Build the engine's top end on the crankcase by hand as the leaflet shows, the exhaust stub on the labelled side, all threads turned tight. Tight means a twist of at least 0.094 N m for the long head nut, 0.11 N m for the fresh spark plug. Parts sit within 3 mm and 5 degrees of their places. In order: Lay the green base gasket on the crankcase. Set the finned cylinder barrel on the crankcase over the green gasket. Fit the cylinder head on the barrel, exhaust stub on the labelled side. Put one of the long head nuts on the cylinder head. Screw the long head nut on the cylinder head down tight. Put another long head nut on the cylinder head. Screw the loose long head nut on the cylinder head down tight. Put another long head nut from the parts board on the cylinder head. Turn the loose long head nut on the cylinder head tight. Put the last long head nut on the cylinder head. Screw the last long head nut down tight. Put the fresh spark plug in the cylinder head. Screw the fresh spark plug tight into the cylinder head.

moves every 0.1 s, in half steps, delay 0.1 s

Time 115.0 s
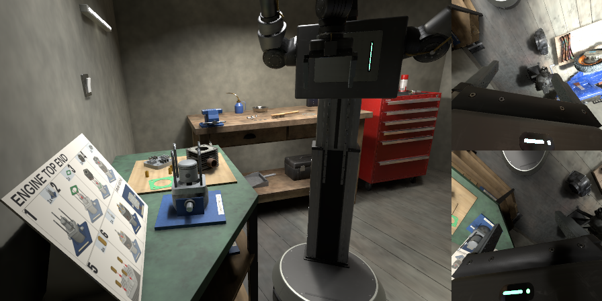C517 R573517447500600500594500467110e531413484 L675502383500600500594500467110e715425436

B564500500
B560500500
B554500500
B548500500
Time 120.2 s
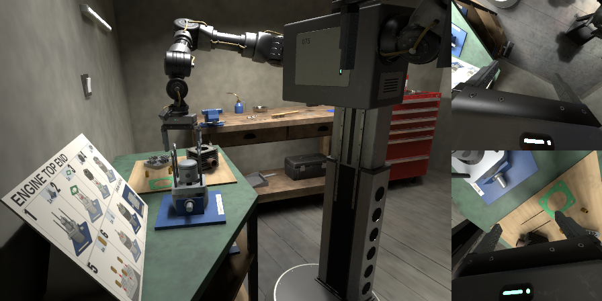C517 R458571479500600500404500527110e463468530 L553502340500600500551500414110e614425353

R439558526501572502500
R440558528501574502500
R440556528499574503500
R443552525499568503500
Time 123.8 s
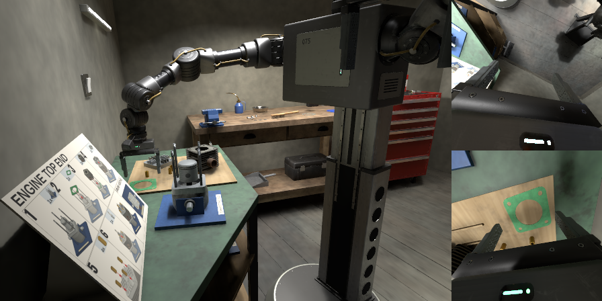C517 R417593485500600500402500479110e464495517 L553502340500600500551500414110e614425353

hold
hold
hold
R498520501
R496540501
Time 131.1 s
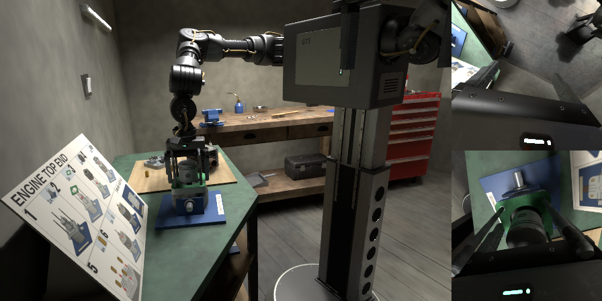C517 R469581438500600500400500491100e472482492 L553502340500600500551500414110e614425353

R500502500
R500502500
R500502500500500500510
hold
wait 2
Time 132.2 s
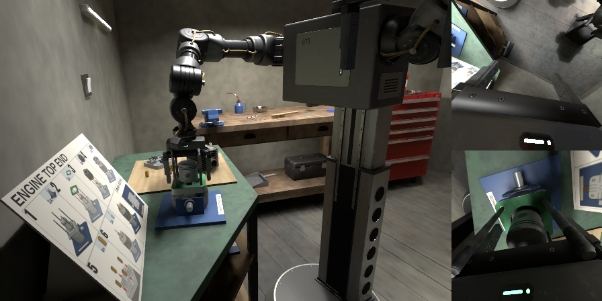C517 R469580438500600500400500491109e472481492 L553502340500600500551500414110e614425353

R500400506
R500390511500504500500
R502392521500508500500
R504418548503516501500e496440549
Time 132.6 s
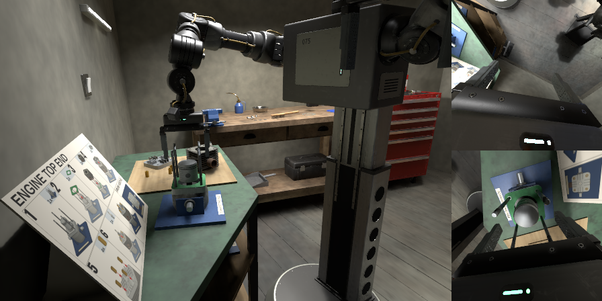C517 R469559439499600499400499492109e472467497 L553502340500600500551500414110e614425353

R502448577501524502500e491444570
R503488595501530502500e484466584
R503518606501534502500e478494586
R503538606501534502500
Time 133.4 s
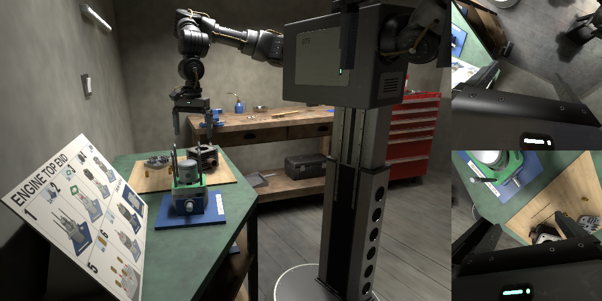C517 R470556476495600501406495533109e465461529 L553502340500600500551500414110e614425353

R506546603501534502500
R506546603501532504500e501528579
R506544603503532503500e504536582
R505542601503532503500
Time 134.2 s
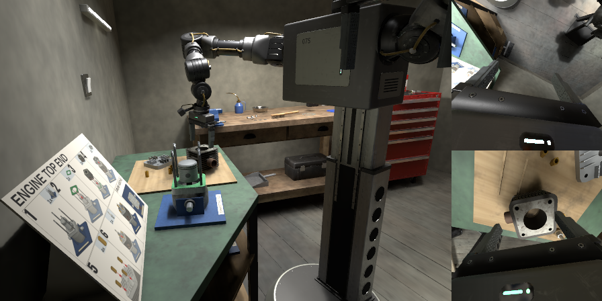C517 R472575518493600507432490573109e466477565 L553502340500600500551500414110e614425353

R501504508
hold
hold
hold
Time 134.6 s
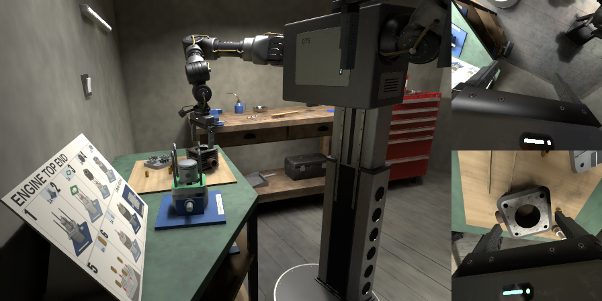C517 R472577522493599508435489576109e467478568 L553502340500600500551500414110e614425353

R499504503
R499508503
R498510501
R497510499
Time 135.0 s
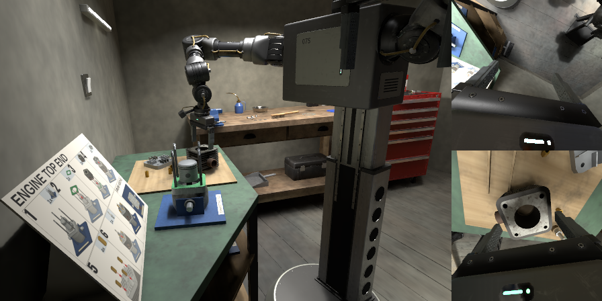C517 R472578523493599508435489575109e467479568 L553502340500600500551500414110e614425353

R500512500
R501512502
R499510503497500499500
R495508504
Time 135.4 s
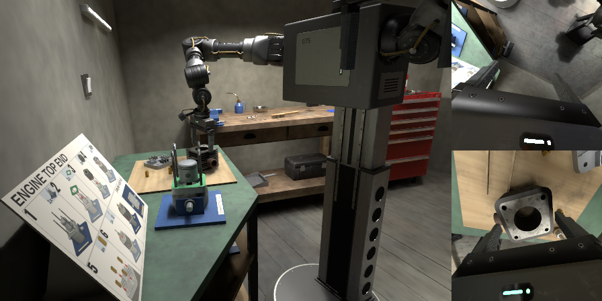C517 R472580523493599509435489575109e467480568 L553502340500600500551500414110e614425353

R497506503
R499504503497500499500
R499504503497500497500
R498504501497500497500
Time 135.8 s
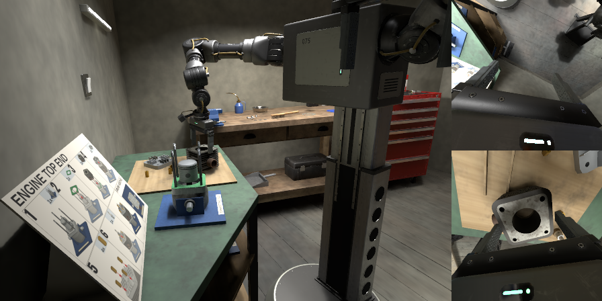C517 R471582523494600507435491576109e467481570 L553502340500600500551500414110e614425353

R498506501497500499500
R501506502497500499500
R501506502497500497500
R500506500
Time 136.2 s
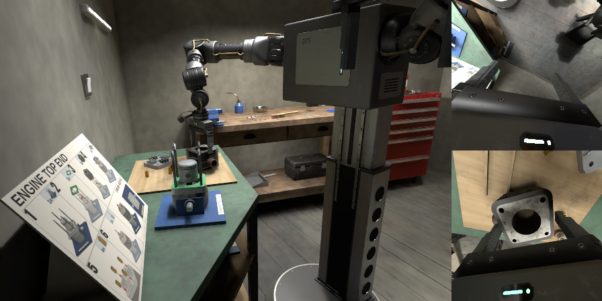C517 R471583523496600504435494576110e468482572 L553502340500600500551500414110e614425353

R500506500497500499500
R500506500497500497500
R500506500e504514509
R500506500497500499500e504516511
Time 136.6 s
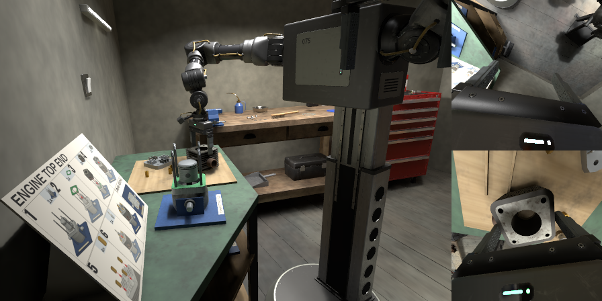C517 R471584523498600502435497576109e469483574 L553502340500600500551500414110e614425353

R502508499497500497500e504514509
R502508499
R500510500
R500510500
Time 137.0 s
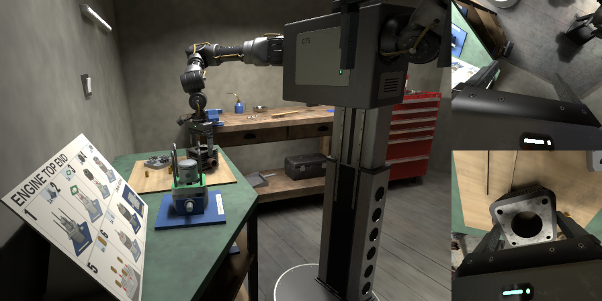C517 R471586523500600500435500576109e470486575 L553502340500600500551500414110e614425353

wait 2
R500500500
hold
R500500500500500500480
hold
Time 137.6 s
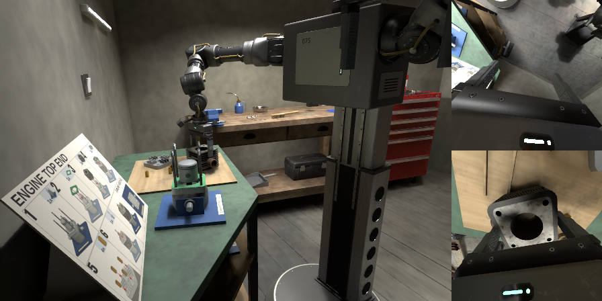C517 R471587523500600500435500576109e470487575 L553502340500600500551500414110e614425353

hold
hold
hold
hold
R501476497
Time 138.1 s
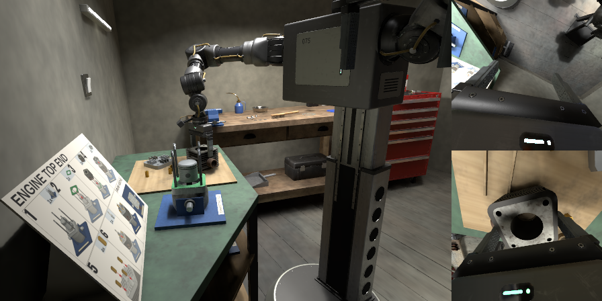C517 R471587523500600500435500576108e469487575 L553502340500600500551500414110e614425353

R501452491500496500500
R498426467498490501500
R499402442498484501500
R498398423498478501500e484434442
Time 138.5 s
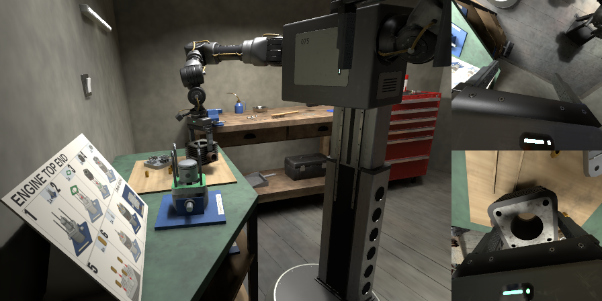C517 R471578519501600500431500573108e469483574 L552502341500600500551500414110e614425353

R499412416501474502500
R499418415501474502500e486434422
R497420415498474501500e495428422
R496418418498474501500e501430426
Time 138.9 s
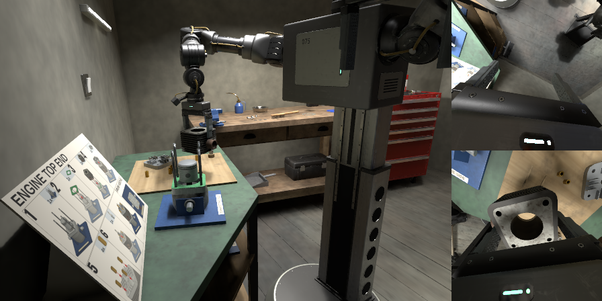C517 R471560502501600501419500558108e466470559 L552503340500600500551500414110e614425353

R499418421499474503500e505440429
R500418418499474503500e509440430
R499418416498474501500e520426430
R498422419498476501500e526430430
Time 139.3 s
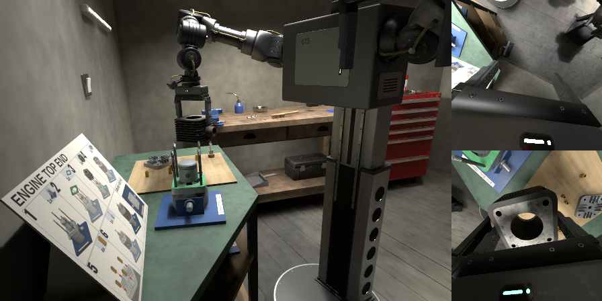C517 R470545485500600501409500541108e466457543 L552502340500600500551500414110e614425353

R499422415499474503500e526440425
R499436410499472503500e524458420
R499450404498468501500e525470411
R497470400500468500500e525484404
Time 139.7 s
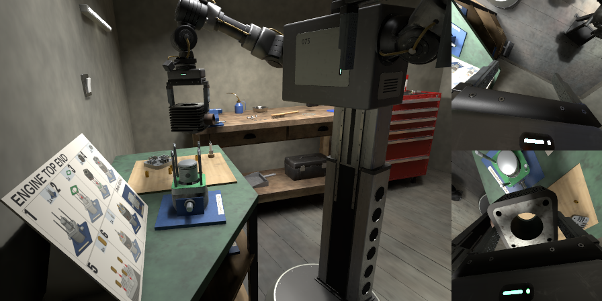C517 R469532465500600500402500521108e471445527 L552502340500600500551500414110e614425353

R498484396498468501500e527494399
R499500399498468501500e528506401
R498510408498470501500e528514407
R501524442499482503500e517520435
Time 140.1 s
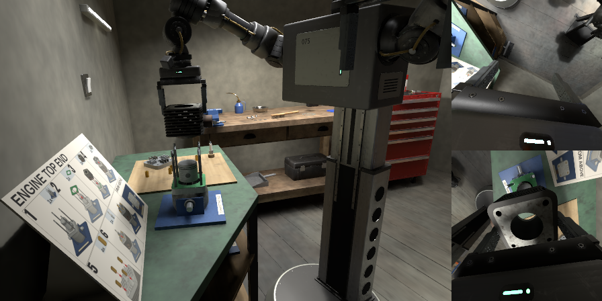C517 R469531443501600500400501496108e477444505 L552503340500600500551500414110e614425353

R500530478499494503500e502522471
R502518499500498500500e498514490
Re500502496
hold
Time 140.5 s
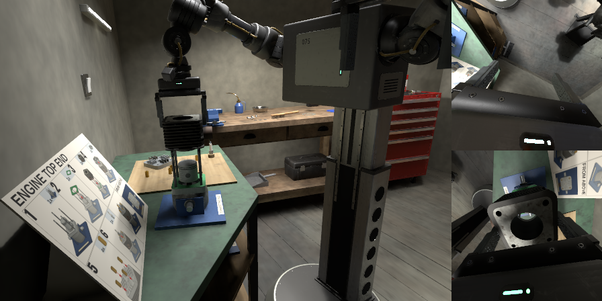C517 R469538437500600500400500490108e479449496 L552503340500600500551500414110e614425353

hold
hold
hold
R503488503
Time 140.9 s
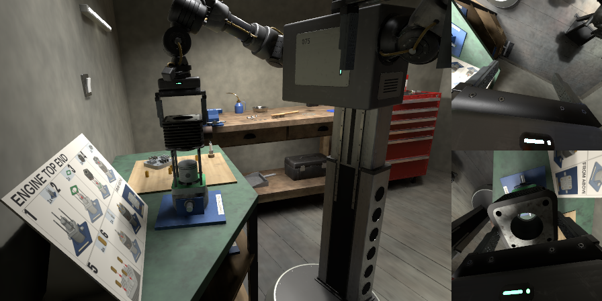C517 R469538437500600500400500490108e479449496 L552503340500600500551500414110e614425353

hold
hold
R505488502
R504488500
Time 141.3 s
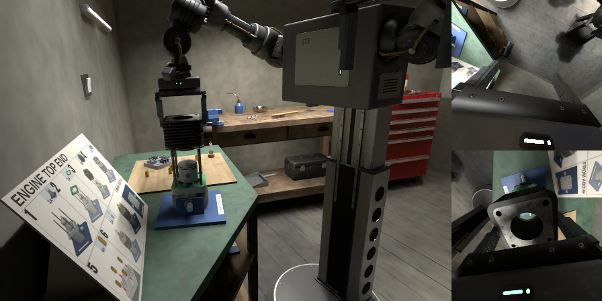C517 R469538438500600500400500490108e479449496 L552502340500600500551500414110e614425353

hold
R503490501
R503496503
R503500503
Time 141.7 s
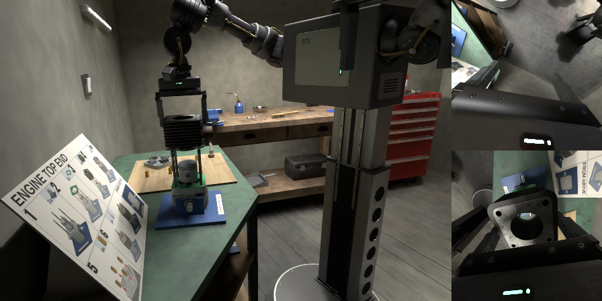C517 R469538437500600500400500490108e479449496 L552503340500600500551500414110e614425353

R503500501
R503498501
R504498500
R503496503
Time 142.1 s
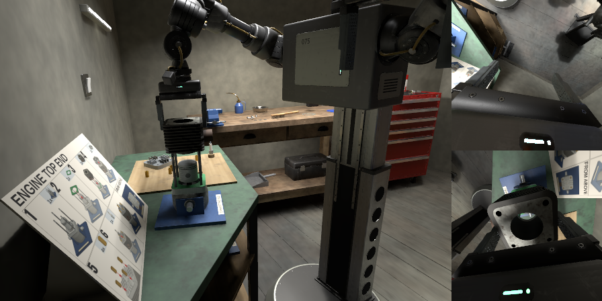C517 R469540438500600500400500490108e478451496 L552503340500600500551500414110e614425353

R503492503
hold
hold
hold
R504504500e499504498
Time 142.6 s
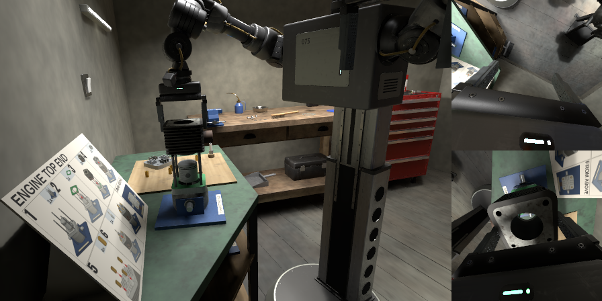C517 R469541438500600500400500490108e478451496 L552502340500600500551500414110e614425353

R503522501e496514495
R503532501e494520496
R503532501e494520496
R503530501e494522496
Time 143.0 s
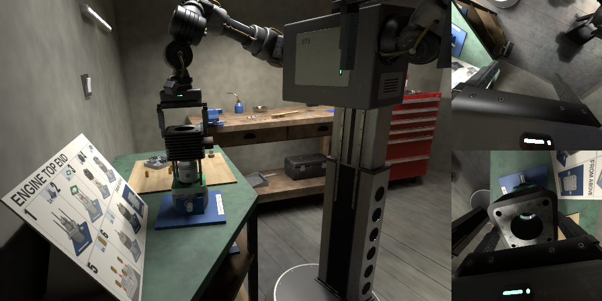C517 R469547438500600500400500490108e477455495 L552503340500600500551500414110e614425353

R505530502e494522496
R504530500e494524496
R503532501e497520493
R503532501e496522495
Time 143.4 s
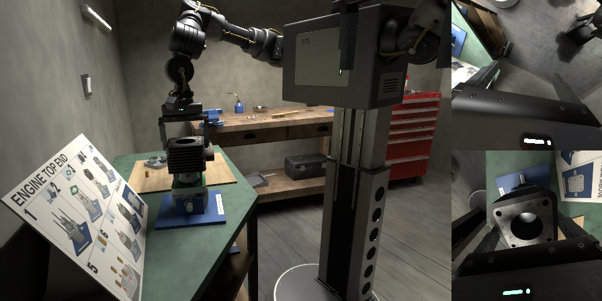C517 R469556438500600500400500490108e475461494 L552502340500600500551500414110e614425353

R503530503e496522495
R503520503e497518497
R503508501e499508498
R503502501e501502497
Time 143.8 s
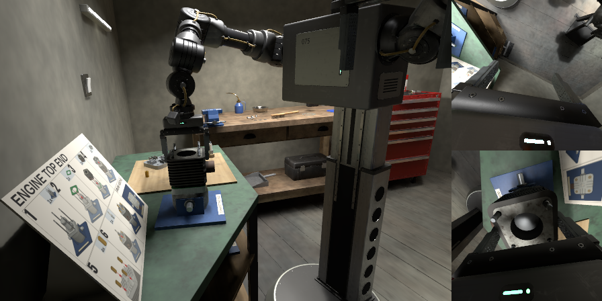C517 R469565438500600500400500490108e474467493 L552503340500600500551500414110e614425353

R504500500e501500497
hold
R503492503500500500500
hold
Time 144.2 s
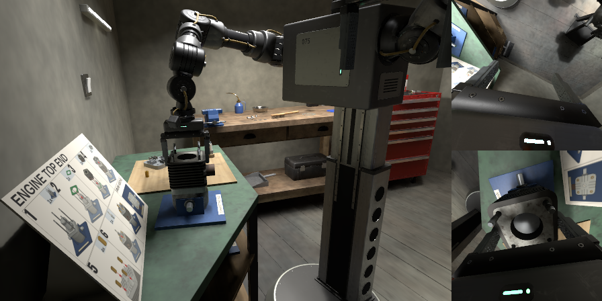C517 R469567438500600500400500491108e474468492 L552502340500600500551500414110e614425353

hold
R503490501
hold
hold
hold
R503490501500500500500
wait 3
R503490501500500500510
R503498501
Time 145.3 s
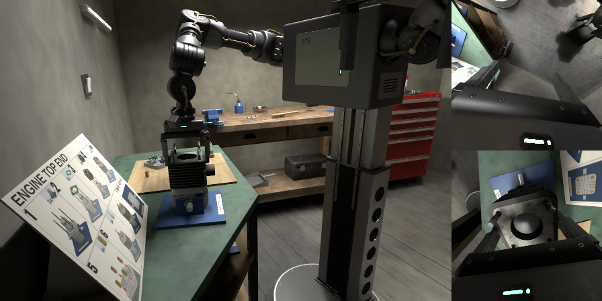C517 R469567438500600500400500491108e474468492 L552502340500600500551500414110e614425353

hold
hold
hold
R501480502
